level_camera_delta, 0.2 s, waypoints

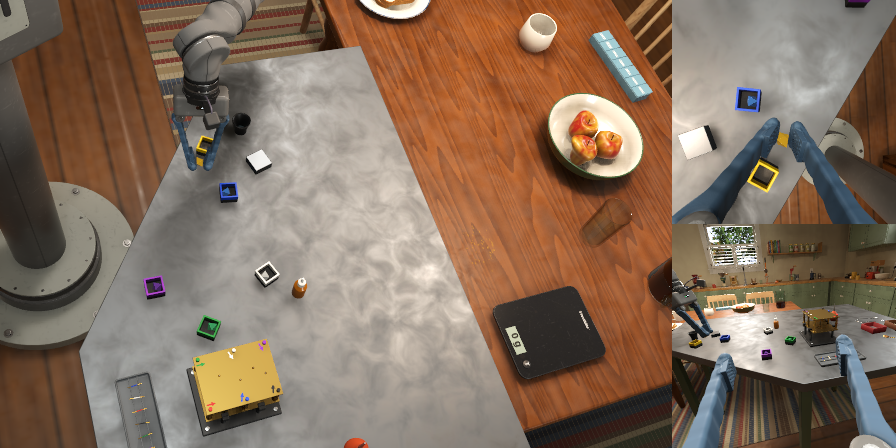R -359 1161 436, 99 7 13, 14 -11 -98, 124. L -35 1264 790, 4 93 -36, -99 0 -11, 12. Camera 2192, 16 87 47, 98 -18 0

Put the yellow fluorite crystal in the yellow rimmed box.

R500500500500500500500 L504502583501493500496
